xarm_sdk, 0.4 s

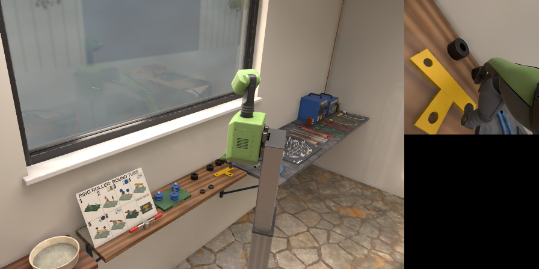R 235 -623 49, -19 -34 -92, 89 -45 -1, 30, tips 16 16 107, 16 78 107, 6 44 75, -10 40 66. Base. Camera -135 1522 1243, 24 -89 -40, -96 -28 5
arm.set_servo_cartesian([235.3, -623.3, 49.2, -179.2, 22.7, 63.3])
arm.set_gripper_position(267)
arm.move_thumb(15.7, 15.8, 107.0)
arm.move_index(15.9, 78.2, 107.5)
arm.move_middle(5.9, 43.8, 74.5)
arm.move_ring(-9.9, 40.4, 66.4)
base.move(0.0, 0.0, 0.0)

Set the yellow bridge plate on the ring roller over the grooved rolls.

arm.set_servo_cartesian([226.9, -636.4, 37.0, -180.2, 21.0, 59.9])
arm.set_gripper_position(269)
arm.move_thumb(16.3, 15.4, 107.2)
arm.move_index(15.9, 78.4, 107.5)
arm.move_middle(5.9, 43.8, 74.6)
arm.move_ring(-10.3, 40.4, 66.8)
